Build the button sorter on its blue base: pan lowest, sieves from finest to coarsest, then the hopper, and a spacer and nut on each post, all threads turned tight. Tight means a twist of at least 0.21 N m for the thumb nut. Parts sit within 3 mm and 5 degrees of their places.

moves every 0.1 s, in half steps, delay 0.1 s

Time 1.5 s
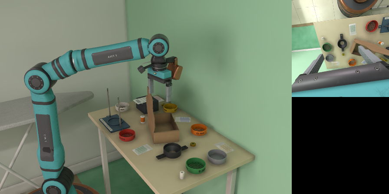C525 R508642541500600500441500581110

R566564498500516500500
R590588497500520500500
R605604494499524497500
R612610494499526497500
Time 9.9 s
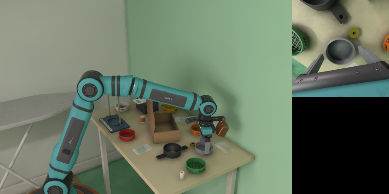C525 R565723557500600500497500600110

hold
hold
hold
R498496500500502500475
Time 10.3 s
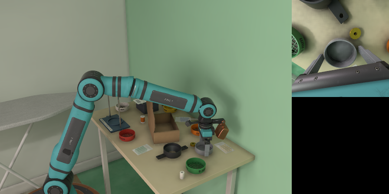C525 R565724557500600500497500600110

hold
hold
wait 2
R496498502500498498494
hold
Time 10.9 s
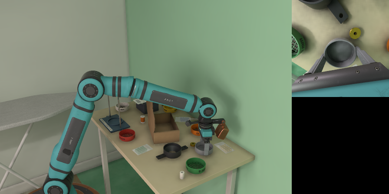C525 R565724557500600500498500600091

hold
R498498500
hold
R498484502
R494464504502502500500
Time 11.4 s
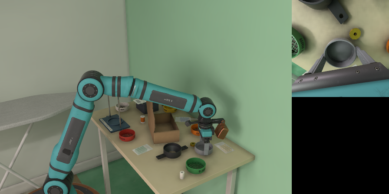C525 R565724557500600500497500600091

R480430517
R459398535
R439374557
R425368571
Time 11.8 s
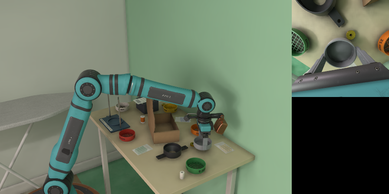C525 R561712561500600501498499600091

R419372577
R417376581500502500500
R415376581
R415374581
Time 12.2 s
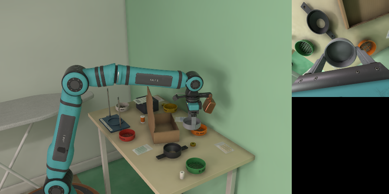C525 R547689574501600500499500600091

R413374579500502502500
R413376579
R411378581
R410382582502502500500
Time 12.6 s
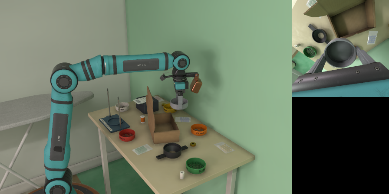C525 R532667588500600500500500600091

R398394582
R382414582
R367442581500502502500
R357468579
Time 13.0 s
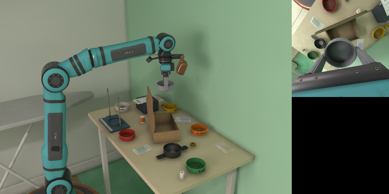C525 R513650603501600500501500600091

R351492577500504502500
R349508576
R355532577502502500500
R368558579502502500500
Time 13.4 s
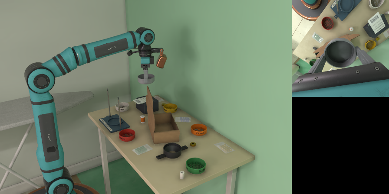C525 R487648617500600499503501600091

R382584579
R394602579502502502500
R407616575
R414628569
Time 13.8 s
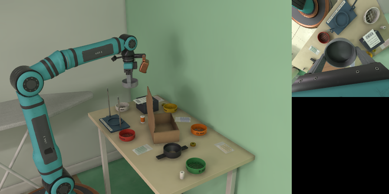C525 R466663631500600500504500600091

R422638555
R429648535
R436648512
R444646496502498500500
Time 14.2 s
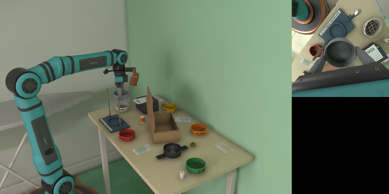C525 R453688640500600500504500600091

R451626486
R461604483
R476574487500498500500
R488550492
